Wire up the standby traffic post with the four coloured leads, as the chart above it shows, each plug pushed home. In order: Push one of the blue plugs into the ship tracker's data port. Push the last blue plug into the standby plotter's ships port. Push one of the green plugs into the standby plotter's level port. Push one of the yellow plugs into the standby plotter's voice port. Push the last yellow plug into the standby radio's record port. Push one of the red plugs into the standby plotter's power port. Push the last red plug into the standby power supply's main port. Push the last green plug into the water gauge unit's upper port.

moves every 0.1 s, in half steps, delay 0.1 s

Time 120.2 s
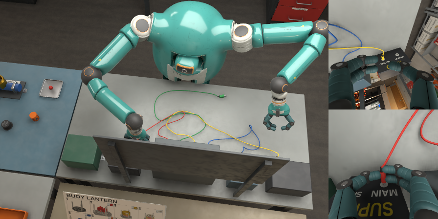C564 R465856382500600498599500483004t500487629i512506630m488511630e414797439 L626831386518584449590465475020t500519630i512482631m488482631e662762470

R505496489490500503500
R502494486491500501500
R500496483
R500496480
R502496482497498500500
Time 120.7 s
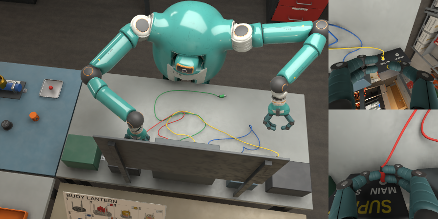C564 R465855380499600492598500483004t500487629i512506630m488510630e413797440 L626831386518584449590465475020t500519630i512482631m488482631e662762470

R500496480
R500498480
R500496483
R500496483
hold
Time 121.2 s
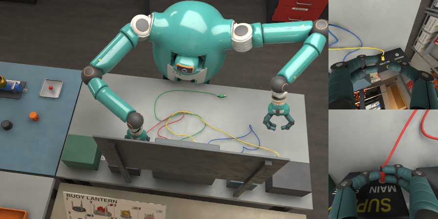C564 R465855379499600492599500484003t500487629i512506630m488509630e414797439 L626831386518584449590465475020t500519630i512482631m488482631e662762470

hold
R501498487
R501498494t500516490i500487492m500488493
R502500496t500511493i500492495m500493495
R502500499t500501498i500503499m500502499
Rt500494500i500511500m500508500
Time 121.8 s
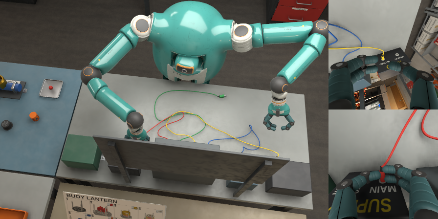C564 R465855379499600491599499483004t500487629i512507631m488509630e413797439 L626831386518584449590465475020t500519630i512482631m488482631e662762470

Rt500493501i500512500m500509501
Rt500493501i500511500m500509501
Rt500497500i500505500m500507500
R500494500i500501500m500505500
R501486502t500501500m500503500
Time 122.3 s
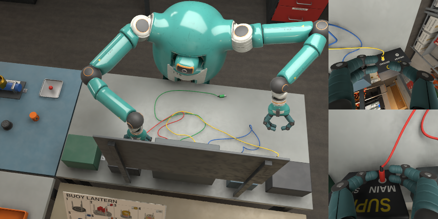C564 R465855379499600491599499484022t500480629i512519630m488520630e413797439 L626831386518584449590465475020t500519630i512482631m488482631e662762470

R509478506496496501500
R522476514491490501500m500499500
R546480526484476502500m500497500
R570486539477460502500
R591492548475448503500
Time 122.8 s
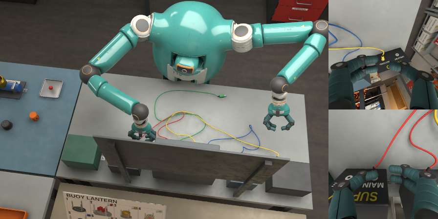C564 R475850385501598478600500502021t500481630i512518630m488519630e412795440 L626831386518584449590465475020t500519630i512482631m488482631e662762470

R605494553475442503500e519502482
R610494554480440502500m500499500
R610494554488440504500
R610492554495440504500
R610494554501438504500
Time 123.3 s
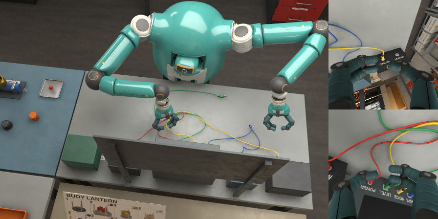C564 R502848399512593466586507550020t500481630i512518630m488518630e419796434 L626831386518584449590465475020t500519630i512482631m488482631e662762470

R612494552505438506500
R612492552509438509500
R612492552514438509500
R611492551517440510500
R604492546519442513500
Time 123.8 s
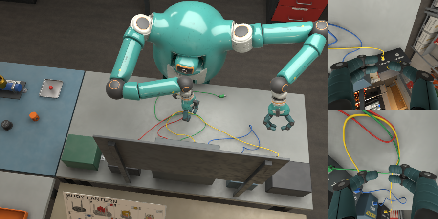C564 R536846416520597486537506593020t500481630i512518630m488518630e449794419 L626831386518584449590465475020t500519630i512482631m488482631e662762470

R595492543519448513500
R576492534517458513500
R558494525513468511500
R534498517509480506500
R519500509507490503500
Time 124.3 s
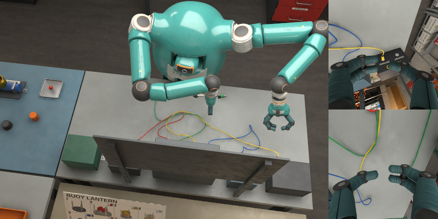C564 R554844425510599504503495600020t500481630i512518630m488518630e472792417 L626831386518584449590465475020t500519630i512482631m488482631e662762470

hold
hold
hold
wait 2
Rt500493506i500506506m500506506
Rt500477516i500523516m500523516
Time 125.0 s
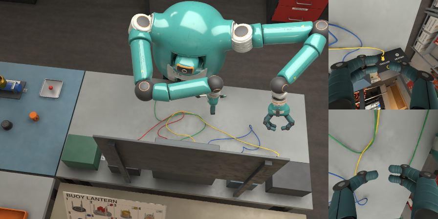C564 R556844426510599506500493600022t500480631i512519631m488519631e475792417 L626831386518584449590465475020t500519630i512482631m488482631e662762470

Rt500458517i500543517m500543517
Rt500456511i500548510m500549510
Rt500467502
Rt500480498i500518498m500518498
hold
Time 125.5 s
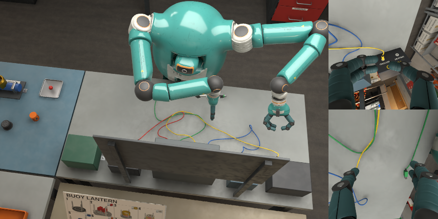C564 R556844426510599506500494600122t500431647i512570648m488571648e475792417 L626831386518584449590465475020t500519630i512482631m488482631e662762470

Ri500502499m500502499
Rt500499499 B499500501
B490503506
B476506516
B463509525
B458511528
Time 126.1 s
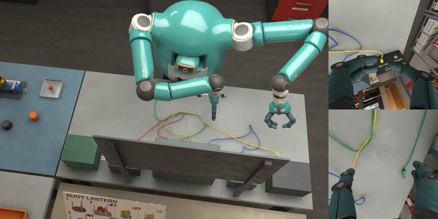C564 R560845432510599507497493600126t500425645i512574647m488574647e482792424 L632832394520585450591465477020t500519630i512482631m488482631e667762485

B463510524
B476506515
R496502491
hold
hold
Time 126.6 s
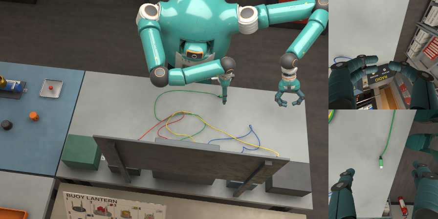C564 R570844449509599507491494599126t500425645i512574647m488574647e490792432 L644831416523584451592465483020t500519630i512482631m488482631e672762503

hold
hold
hold
hold
hold
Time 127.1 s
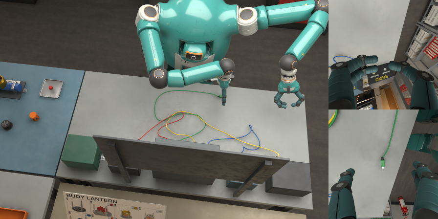C564 R570844448509599507491494599126t500425645i512574647m488574647e490792432 L643831415523584451592465483020t500519630i512482631m488482631e672762502

hold
hold
R500506500t500507500i500493500m500493500
R500516500t500512500i500488500m500488500
R500526500t500512500i500488500m500489500
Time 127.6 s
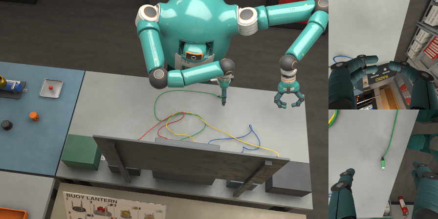C564 R570845448509599507491494599126t500426646i512572647m488573647e490792432 L643831415523584451592465483020t500519630i512482631m488482631e672762502

R497530500t500510500i500489500m500489500
R497530500500498500500t500507500i500489500m500489500
R500526500t500506500i500489500m500489500
R500522500t500505500i500489500m500489500
R500518500t500506500i500489500m500489500
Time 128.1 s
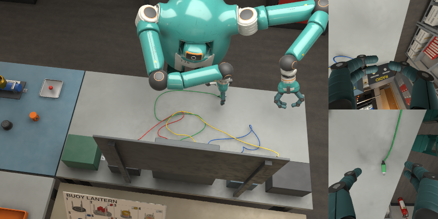C564 R570852448509599507490494599095t500442646i512554647m488554647e490796432 L643831415523584451592465483020t500519630i512482631m488482631e672762502

R500514500t500507500i500489500m500489500
R500510500t500508500i500489500m500489500
R500508500t500509500i500488500m500488500
R500506500t500509500i500488500m500488500
Rt500509500i500488500m500488500
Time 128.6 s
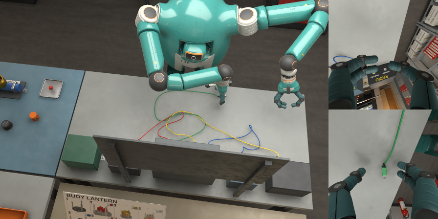C564 R570856448509599507490494599066t500453646i512536647m488537647e489799433 L643831415523584451592465483020t500519630i512482631m488482631e672762502

Rt500509500i500487500m500488500
Rt500511500i500488500m500487500
Rt500512500i500494500m500494500
Rt500513500i500495500m500494500
Rt500513500
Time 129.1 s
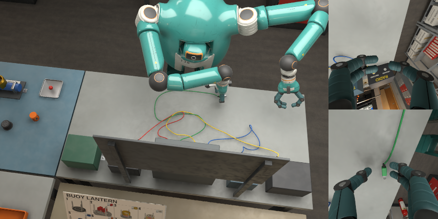C564 R570856448509599507490494599038t500467646i512521647m488521647e489799433 L643831415523584451592465483020t500519630i512482631m488482631e672762502

Rt500503499i500495499m500495499
Rt500511496i500490497m500490497
Rt500504499i500498499m500498499
Rt500512497i500494498m500494498
Rt500499501i500505501m500505501
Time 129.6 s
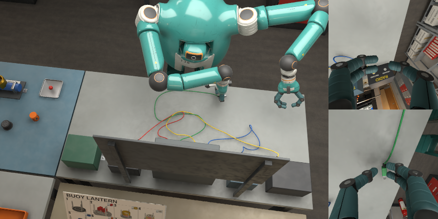C564 R570856448509599507490494599016t500481644i512514645m488514645e489799433 L643831415523584451592465483020t500519630i512482631m488482631e672762502

Rt500498501
Rt500496502
hold
hold
R501502502
R504504502
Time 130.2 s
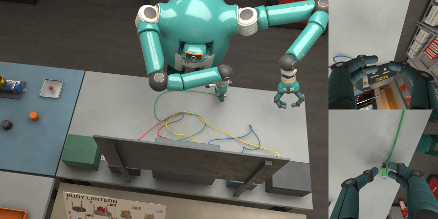C564 R570856448509599507490494599020t500481645i512518646m488518646e490799433 L643831415523584451592465483020t500519630i512482631m488482631e672762502

R507506503502498499500
R508506504
R508506504501498502500
R507506503
R506508501500498500500
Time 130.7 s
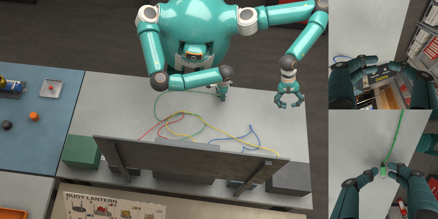C564 R571858449508599508489493599020t500481645i512518646m488518646e492800433 L643831415523584451592465483020t500519630i512482631m488482631e672762502

R503510500
R501510502
R500510500
R500508500
R500508500
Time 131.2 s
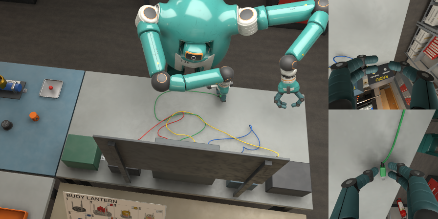C564 R572860449509599508488493599020t500481645i512518646m488518646e492801433 L643831415523584451592465483020t500519630i512482631m488482631e672762502

R500508500
R498508501
R500500500
Rt500499501
R500500500t500499501
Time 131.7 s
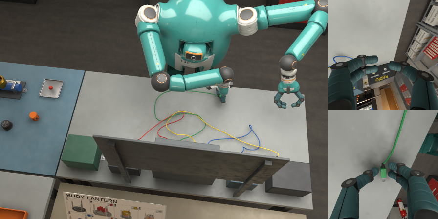C564 R572861449509599508488493599020t500481645i512518646m488518646e492802434 L643831415523584451592465483020t500519630i512482631m488482631e672762502

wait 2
Rt500499500
Rt500505500i500496500m500496500
R500504500
Rt500505500m500496500
R500504503t500505500i500496500m500496500
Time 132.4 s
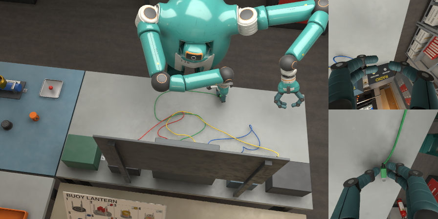C564 R572861449509599508488493599014t500484646i512515646m488515646e492802434 L643831415523584451592465483020t500519630i512482631m488482631e672762502

Rt500505500i500496500m500496500
Rt500505500m500496500
Rt500499500i500496500m500501500
Ri500495500m500501500
Ri500495500
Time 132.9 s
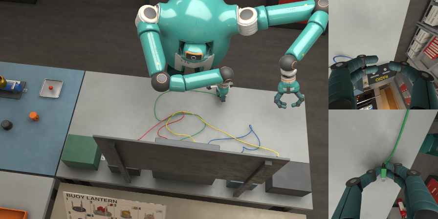C564 R572861449509599508488493599010t500487646i512512647m488514647e492801434 L643831415523584451592465483020t500519630i512482631m488482631e672762502

Rt500501500i500499500m500499500
Rt500508497i500495498m500494498
R500500500t500516494i500490495m500488496
R500494500t500523489i500483492m500483493
R494480499500502500500t500522489i500483492m500483493
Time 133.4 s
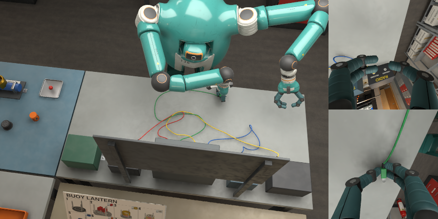C564 R572861449509599508488493599006t500488645i512510647m488513647e492802434 L643831415523584451592465483020t500519630i512482631m488482631e672762502

R482468496498506501500
R460464489496510505500t500521489m500482492
R434464481494518509500
R409472477491526514500
R391482472490530520500
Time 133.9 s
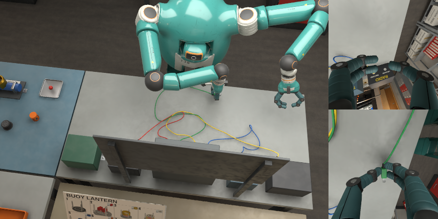C564 R561852446505600504499496600005t500489645i512510647m488513647e485796432 L643831415523584451592465483020t500519630i512482631m488482631e672762502

R383490468490532524500
R383492468491534529500
R383494468492534533500e445462503
R383494468493532535500e452442505
R383492468493532535500e459430508
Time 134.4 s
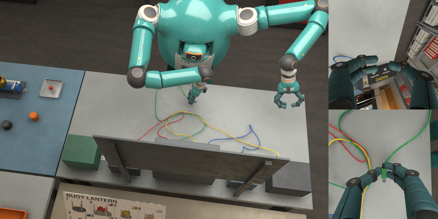C564 R524850435476597497532511594005t500489645i512510647m488513647e463785431 L643831415523584451592465483020t500519630i512482631m488482631e672762502

R382492467492534537500e464436511
R382494467492532537500e471442514
R383494468490530534500e476442515
R383496468487530534500e476454515
R382494467486530535500e479464512
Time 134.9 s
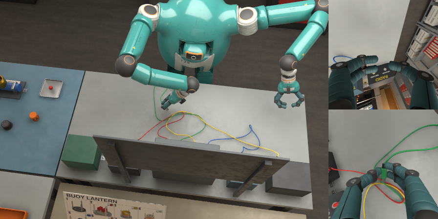C564 R494849427448585501551530580005t500489645i512510647m488513647e456771435 L643831415523584451592465483020t500519630i512482631m488482631e672762502

R382492467486528535500e484466512
R383496468486528535500e478484511
R382494467483526532500e471498511
R381496468481522531500e469504512
R382498469479520532500e471508508
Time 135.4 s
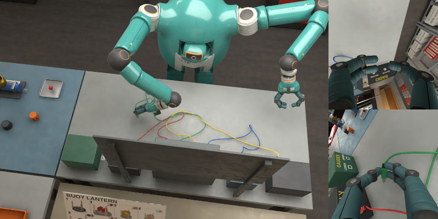C564 R457847416423563507556561556005t500489645i512510647m488513647e447765439 L643831415523584451592465483020t500519630i512482631m488482631e672762502

R383496468475518533500e474510509
R382498469473516534500e476516508
R382492467470514534500e477514509
R385502470472512533500e479524505
R387508470472510530500e474536504
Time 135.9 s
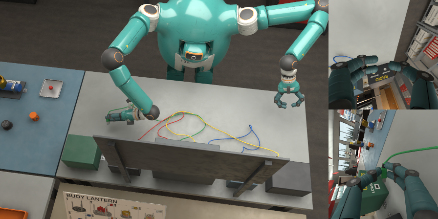C564 R426845408409541508542585531005t500489645i512510647m488513647e441768441 L643831415523584451592465483020t500519630i512482631m488482631e672762502

R401512473473506527500
R418520478478504524500
R437522481483502517500
R453526487488502514500
R466522487490502510500
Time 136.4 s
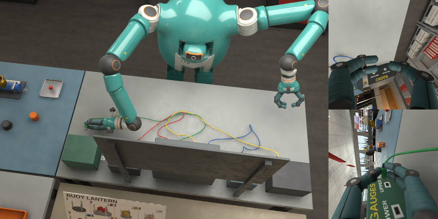C564 R403849401403523507523597510005t500489645i512510647m488513647e437778441 L643831415523584451592465483020t500519630i512482631m488482631e672763502

R476518483495500506500
R486512483497498502500
R493508487
R499504491
R499502496500500500500
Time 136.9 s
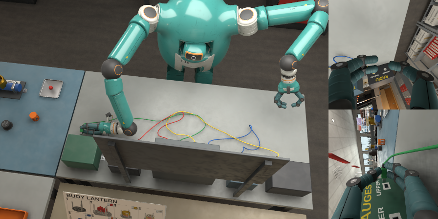C564 R398853397402519507519598505005t500489645i512510647m488513647e438785440 L643831415523584451592465483020t500519630i512482631m488482631e672763502

hold
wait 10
R500502500
R500502497498502501500
R499504496
R497506492497502500500
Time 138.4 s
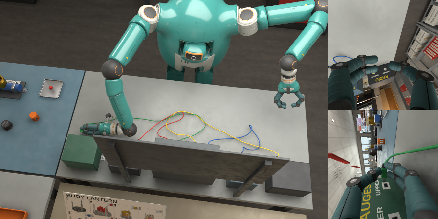C564 R398853397402519507519598505005t500489645i512510647m488513647e439786440 L643831415523584451592465483020t500519630i512482631m488482631e672763502

R497506490496502501500
R497506490496504501500
R499506491496504501500
R499506491
R496504491497500500500
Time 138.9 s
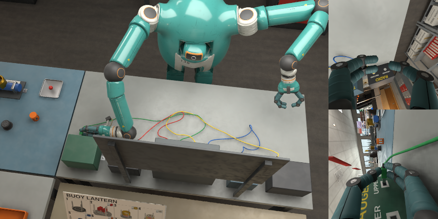C564 R397855394402518510519598501005t500489645i512510647m488513647e441790438 L643831415523584451592465483020t500519630i512482631m488482631e672763502

R496502491
R499502491498498501500
R500502493498496501500
R497500492500496500500
R499498491500496500500e494502505
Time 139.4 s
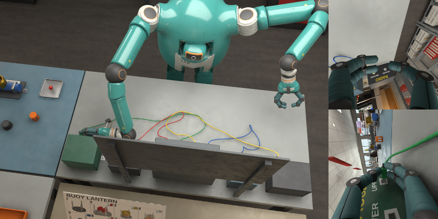C564 R397856392402518508518598499005t500489645i512510647m488513647e442791438 L643831415523584451592465483020t500519630i512482631m488482631e672763502

R503500490499494498500e494504505
R503500488497494500500e497502502
R504498485498494501500
R503500483500492500500
R503498483499492498500
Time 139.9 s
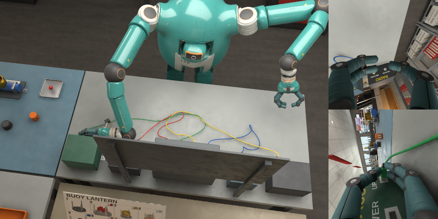C564 R396855390402518504518598500005t500489645i512510646m488513647e440792439 L643831415523584451592465483020t500519630i512482631m488482631e672762502

R503500480497492500500
R501500477497492500500
R501498474497492500500
R503498473
hold
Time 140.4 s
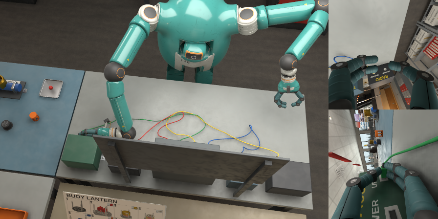C564 R396855389402518500518598499005t500489645i512510646m488513647e440792439 L643831415523584451592465483020t500519630i512482631m488482631e672762502

R502500482499494498500
hold
hold
R501500487
R501500494
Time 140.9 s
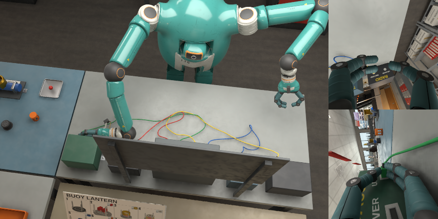C564 R396855389402519500519598500005t500489645i512510646m488513647e440791439 L643831415523584451592465483020t500519630i512482631m488482631e672762502

R500500497t500515492i500489495m500487494
R502502499t500503498i500499499m500496498
Rt500494500i500506500m500503499
Rt500493501i500507501m500504500
Rt500494501i500508501m500504500
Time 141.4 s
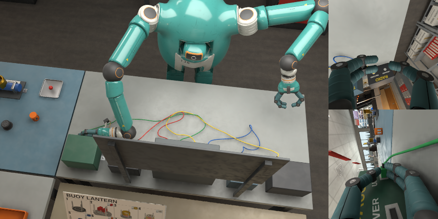C564 R396855389402519498519598499010t500486645i512512646m488514646e439790440 L643831415523584451592465483020t500519630i512482631m488482631e672762502

hold
R504500502t500499500i500502500
R511498502
R519494506
R524484512499498496500t500499500i500502500m500501500
